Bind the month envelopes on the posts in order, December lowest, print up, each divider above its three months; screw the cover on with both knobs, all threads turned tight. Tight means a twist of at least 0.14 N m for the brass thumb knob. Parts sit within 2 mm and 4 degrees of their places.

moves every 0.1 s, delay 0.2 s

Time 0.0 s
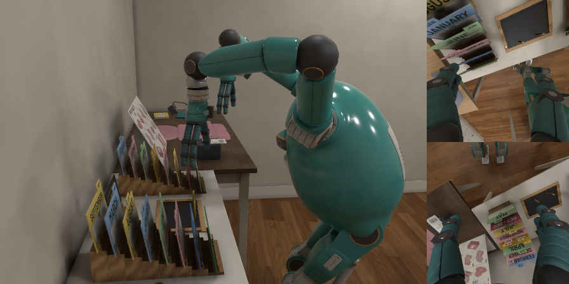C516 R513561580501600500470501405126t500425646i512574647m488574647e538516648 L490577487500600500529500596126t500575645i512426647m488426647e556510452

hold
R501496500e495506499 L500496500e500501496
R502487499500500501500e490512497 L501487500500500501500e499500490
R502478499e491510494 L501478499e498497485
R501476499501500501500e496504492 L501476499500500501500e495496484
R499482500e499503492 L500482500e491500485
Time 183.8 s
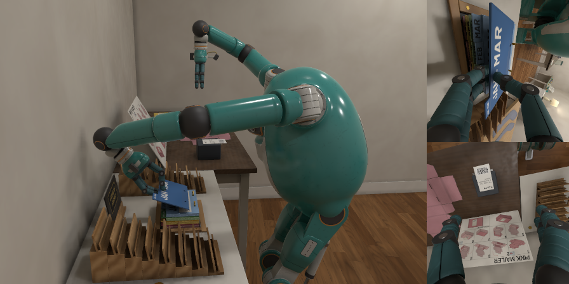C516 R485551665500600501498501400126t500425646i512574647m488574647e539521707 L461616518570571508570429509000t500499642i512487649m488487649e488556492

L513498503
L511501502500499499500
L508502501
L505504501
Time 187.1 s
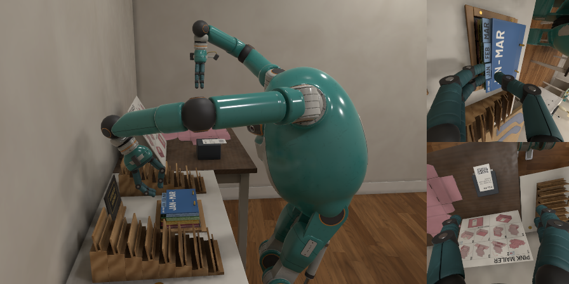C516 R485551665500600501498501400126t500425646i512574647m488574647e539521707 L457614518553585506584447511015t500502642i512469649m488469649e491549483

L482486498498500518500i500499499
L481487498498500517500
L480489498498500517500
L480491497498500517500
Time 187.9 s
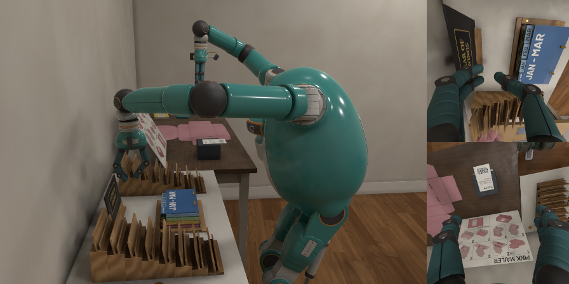C516 R485551665500600501498501400126t500425646i512574647m488574647e539521707 L439605516503600500599497512017t500502642i512467647m488468647e497537474

L478502497498501516500
L478503497499501515500e503499496
L479505497499500510500
L481505498500500505500
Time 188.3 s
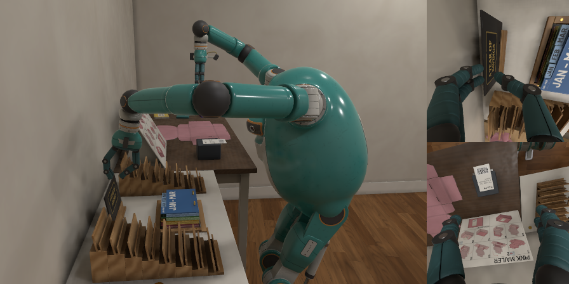C516 R485551665500600501498501400126t500425646i512574647m488574647e539521707 L428605514478598497597522511017t500502642i512467647m488468647e499536471

L488504499
hold
hold
hold
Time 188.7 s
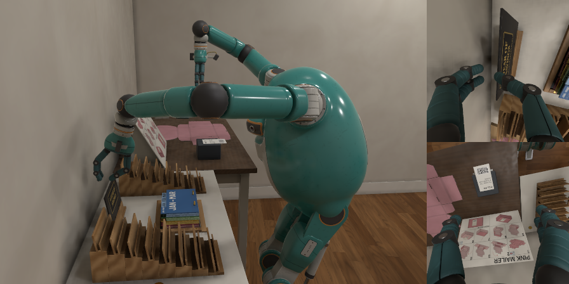C516 R485551665500600501498501400126t500425646i512574647m488574647e539521707 L421607513471596497595529511017t500502642i512467647m488468647e498537472

L500500500
hold
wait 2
L501506501
L502514502
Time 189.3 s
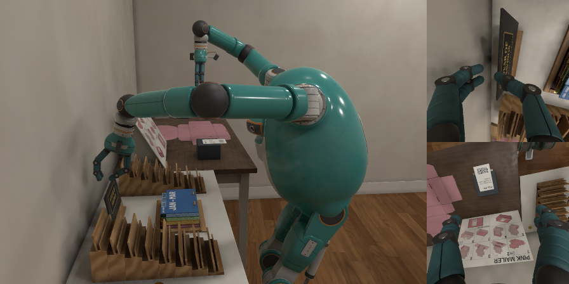C516 R485551665500600501498501400126t500425646i512574647m488574647e539521707 L421607513471596497595529511017t500502642i512467647m488468647e498537472

L503519501499500500500
L503519501
L504518500
L503515500
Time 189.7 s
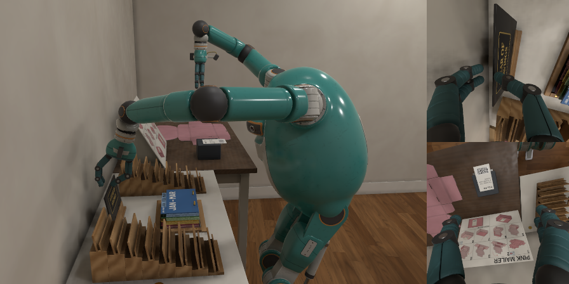C516 R485551665500600501498501400126t500425646i512574647m488574647e539521707 L422613514471596496595529511017t500502642i512467647m488468647e498540472

L501509500
hold
hold
hold
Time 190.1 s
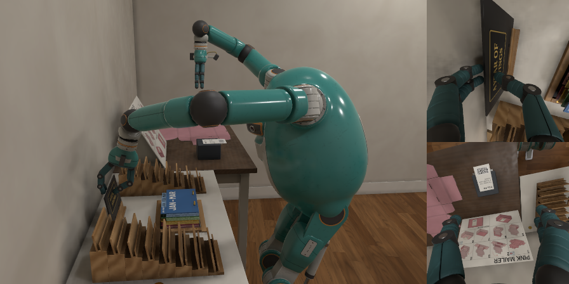C516 R485551665500600501498501400126t500425646i512574647m488574647e539521707 L423618514471596496595529511017t500502642i512467647m488468647e498542472

Lt500495497i500512501m500512501
Li500510502m500510502
Li500510501m500511501
Li500512500m500513500
Li500513498m500514498
Li500513498m500514497
